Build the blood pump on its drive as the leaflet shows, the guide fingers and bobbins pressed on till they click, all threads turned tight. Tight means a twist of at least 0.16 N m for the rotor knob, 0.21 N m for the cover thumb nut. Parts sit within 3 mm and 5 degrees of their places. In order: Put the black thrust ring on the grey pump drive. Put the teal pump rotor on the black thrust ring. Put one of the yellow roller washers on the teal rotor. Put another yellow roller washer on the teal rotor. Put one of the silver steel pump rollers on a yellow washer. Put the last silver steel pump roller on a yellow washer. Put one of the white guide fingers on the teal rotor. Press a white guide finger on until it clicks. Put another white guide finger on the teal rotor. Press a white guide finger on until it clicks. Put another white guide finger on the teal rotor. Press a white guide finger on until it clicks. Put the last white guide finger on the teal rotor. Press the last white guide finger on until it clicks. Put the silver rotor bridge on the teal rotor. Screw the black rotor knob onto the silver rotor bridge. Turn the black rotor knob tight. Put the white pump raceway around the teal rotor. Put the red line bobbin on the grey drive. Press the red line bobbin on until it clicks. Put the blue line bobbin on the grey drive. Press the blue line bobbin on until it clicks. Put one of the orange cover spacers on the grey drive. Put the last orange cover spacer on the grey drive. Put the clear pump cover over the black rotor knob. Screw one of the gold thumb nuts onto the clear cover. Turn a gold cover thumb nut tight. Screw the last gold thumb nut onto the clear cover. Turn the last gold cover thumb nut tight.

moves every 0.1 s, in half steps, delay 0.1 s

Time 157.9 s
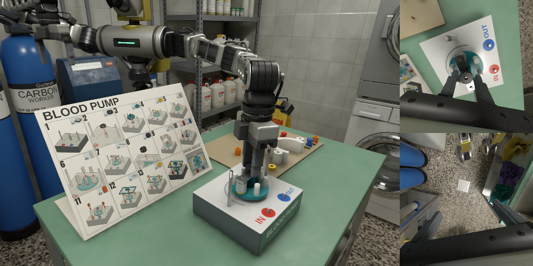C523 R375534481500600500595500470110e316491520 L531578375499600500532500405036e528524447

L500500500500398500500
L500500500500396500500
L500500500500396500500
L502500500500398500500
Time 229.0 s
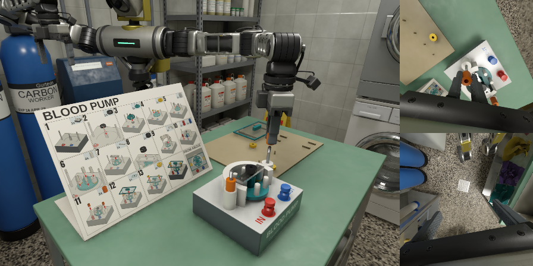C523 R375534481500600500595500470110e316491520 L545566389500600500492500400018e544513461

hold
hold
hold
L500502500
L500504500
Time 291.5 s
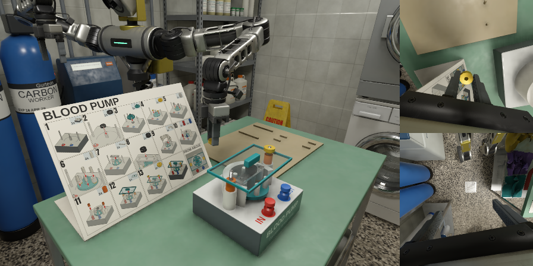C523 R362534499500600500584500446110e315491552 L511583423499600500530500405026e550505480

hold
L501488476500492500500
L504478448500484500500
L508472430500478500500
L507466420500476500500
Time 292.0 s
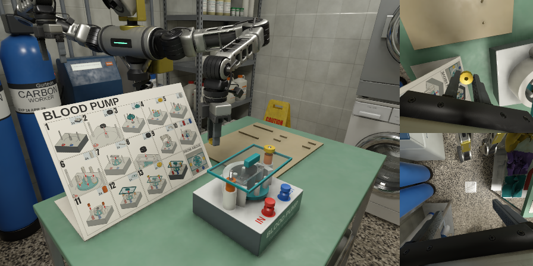C523 R362534499500600500584500446110e315491552 L512580417499600500536500407026e549507476

L507462414500474500500
L509462412500472498500
L509466412500472498500
L509470410498472498500
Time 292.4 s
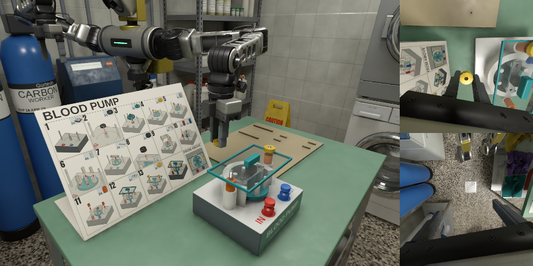C523 R362534499500600500584500446110e315491552 L514572398499600501554501416026e544512463

L509472406498472498500
L509476406498472500500
L509480410498472500500
L509482414498474498500
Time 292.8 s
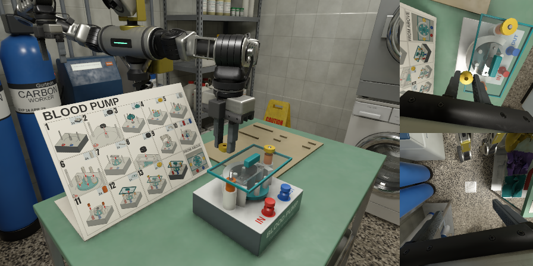C523 R362534499500600500584500446110e315491552 L516566378499600501571501430026e533520447

L508494428498478498500
L506508448500484498500
L505512472
L504510490498498498500
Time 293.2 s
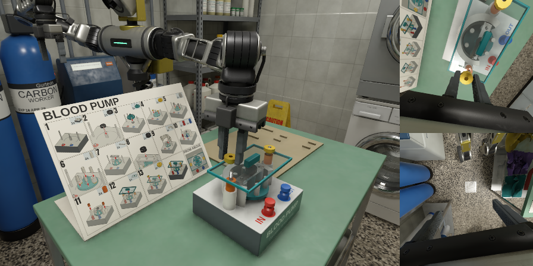C523 R362534499500600500584500446110e315491552 L517565362499600501582502443026e516521433

L504506498
hold
hold
L500502500
L500504500500500498500
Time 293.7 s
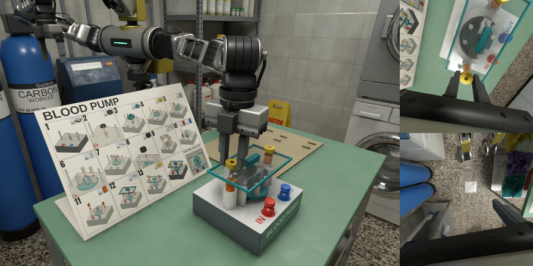C523 R362534499500600500584500446110e315491552 L517567361499600500582501443026e515521433

L500504500
L500506500
L500508500
L500510500
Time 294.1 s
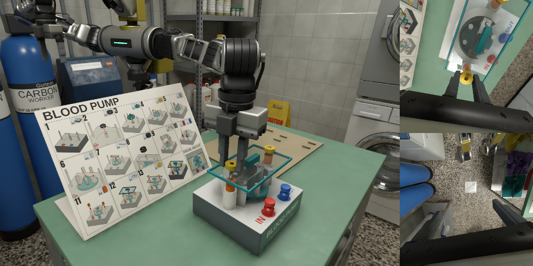C523 R362534499500600500584500446110e315491552 L517568361500600500582500443026e515522433

L500510500
L500508500
L500508500
L500508500
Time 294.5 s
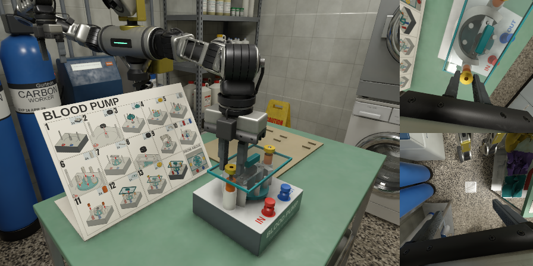C523 R362534499500600500584500446110e315491552 L517570361500600500582500443026e515522433

L500508500
L500506500
hold
hold
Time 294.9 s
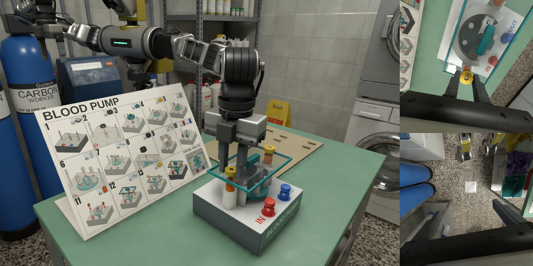C523 R362534499500600500584500446110e315491552 L517571361500600500583500444026e515523433

L500504500500544500500
L500504500498588500500e508494502
L500504500498602500500
L500502500500602500500
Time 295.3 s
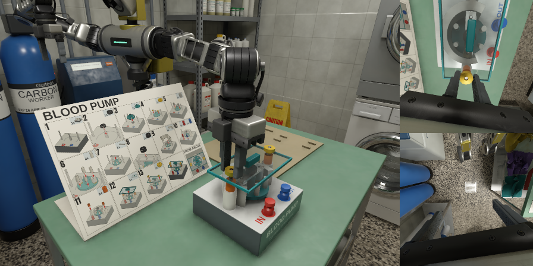C523 R362534499500600500584500446110e315491552 L517571361500600500552500415026e516522433

L500502500500604498500
L500502500500604498500
L500502500500602500500
L500502500500602500500
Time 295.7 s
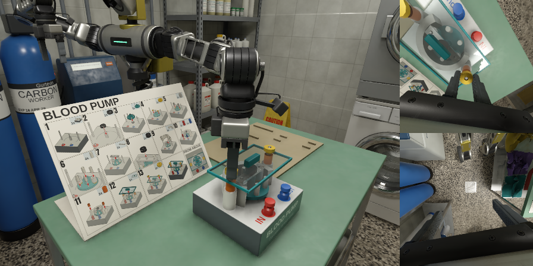C523 R362534499500600500584500446110e315491552 L517571361500600500477500403026e516522433

L500500500500604500500
L500500500500604500500
L500500500500602500500
L500500500500594500500
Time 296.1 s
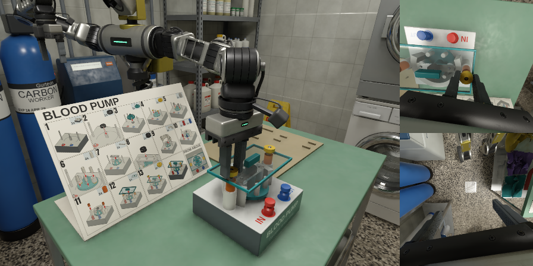C523 R362534499500600500584500446110e315491552 L517571361500600500415500448026e516522433

L500500500500560500500
hold
hold
hold
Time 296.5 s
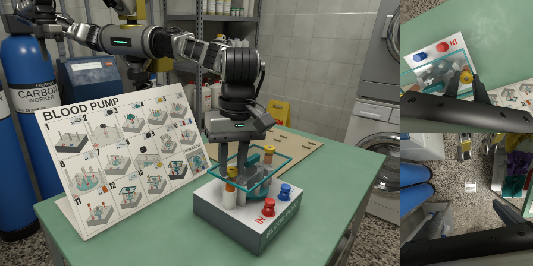C523 R362534499500600500584500446110e315491552 L517571361500600500402500481026e515522433

L500500500500456500510
L500500500500412500500
L500500500500398500500
L500500500500398500500
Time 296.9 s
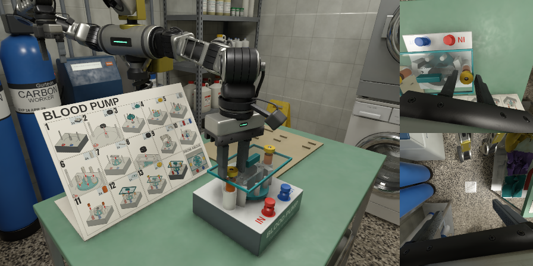C523 R362534499500600500584500446110e315491552 L517571361500600500418500442036e515522433

L500500500500398500500
L498500500500398500500
L498500502500398500500
L500500500500398500500
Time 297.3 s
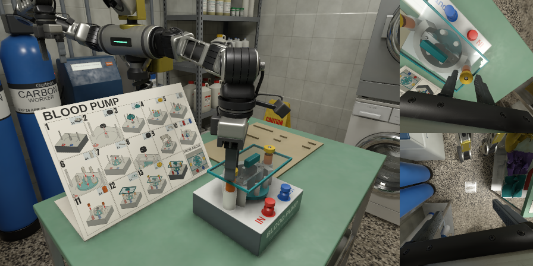C523 R362534499500600500584500446110e315491552 L517571361500600500482500402036e515523433

L502500500500398500500
L500500500500396500500e500498500
L500500500500396500500
L500500500500398500500
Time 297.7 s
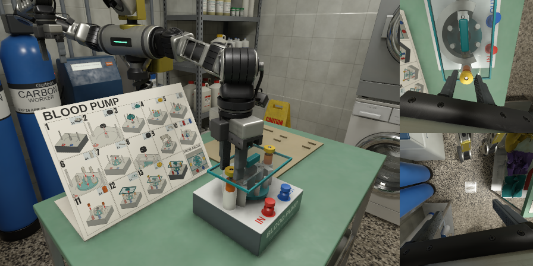C523 R362534499500600500584500446110e315491552 L517571361501600500557499418036e515524433

L500502500500398500500
L500500500500398500500
L500500500500398502500
L500500500500398502500e500496500
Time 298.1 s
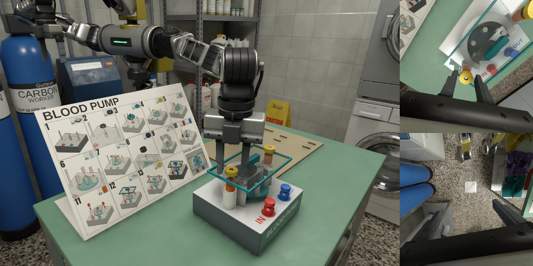C523 R362534499500600500584500446110e315491552 L517571361501600500598499482036e515524433

L500500502500396500500
L500500502500396500500
L500500500500398500500
L500500500500398500500
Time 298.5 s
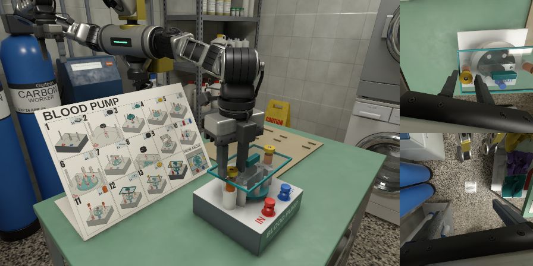C523 R362534499500600500584500446110e315491552 L517571361500600500582500557036e515524433

L500500500500398500500
L500500500500398500500
L500500500500398500500
L500500500500396500500
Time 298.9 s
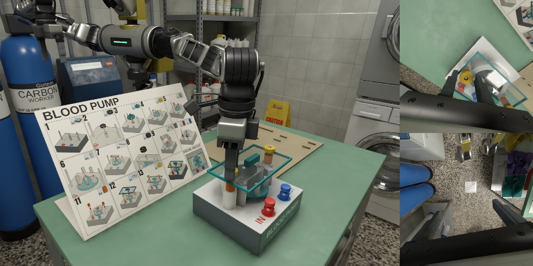C523 R362534499500600500584500446110e315491552 L517571361500600500518500598036e514525433

L500500500500396502500e500498498
L500500500500398500500
L500500500500398500500
L498502500500406500500
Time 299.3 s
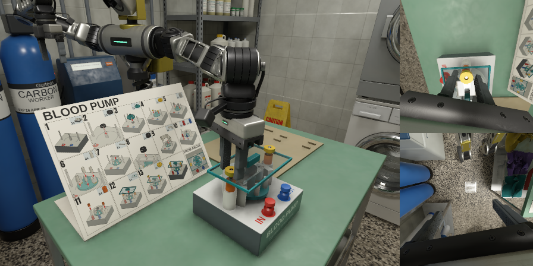C523 R363534499500600500584500446110e315491552 L517571361500600500443500582036e514525433

L500500500500442500500
L500500500500486500464
L500500500500540500500
L500500500500582500500
